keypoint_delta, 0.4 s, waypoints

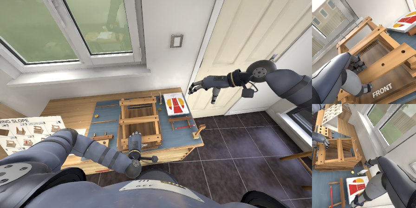R 227 387 348, -12 99 6, -87 -14 47, 96, tips 15 -12 123, 24 106 124, 7 107 125, -10 40 66, -22 39 60. L -107 681 233, -4 92 40, 11 40 -91, 39, tips 15 -19 124, 21 -73 125, 4 -73 125, -12 -74 122, -27 -71 109. Base. Head 6 52. Camera 1558, 0 79 61, 100 0 0

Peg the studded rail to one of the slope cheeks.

R500500500t500500500i500500500m500500500r500500500l500500500 L502440480502506487498495514t500507500i500492500m500492500r500492500l500488500 B500500500
